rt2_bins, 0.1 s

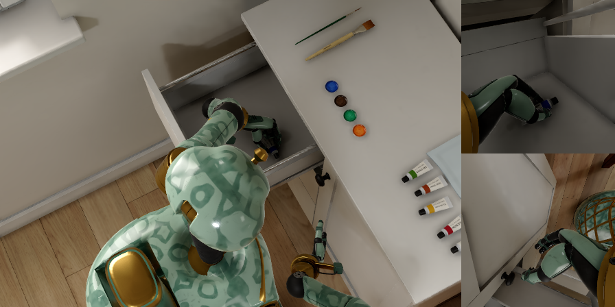R 321 26 672, 63 76 -16, 0 -21 -98, 50, tips 12 8 105, 18 70 106, 3 70 105. L 335 296 589, 4 -57 -82, -100 3 -7, 8, tips 15 -23 105, 13 -51 105, 6 -37 53. Camera 13 -318 2451, 11 33 -94, 89 -46 -6

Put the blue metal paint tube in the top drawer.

0 128 128 128 128 128 128 97 128 128 128 128 128 128 128 128 128 128 128 128 128 128 128 228 128 130 128 128 126 128 128 127 127
